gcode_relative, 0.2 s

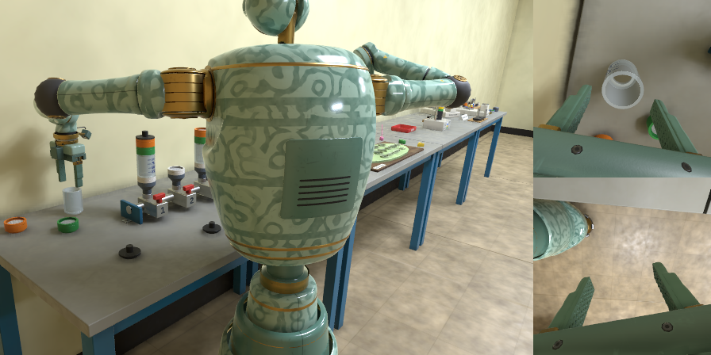R 318 -400 318, 0 0 -100, 74 -68 0, 73. L 527 502 109, -1 0 -100, -81 -58 1, 73. Base. Camera -839 431 542, 87 -38 -30, -38 -92 5

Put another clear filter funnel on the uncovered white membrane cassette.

T2 G91 G1 X-0.2 Y-1.0 Z-15.5
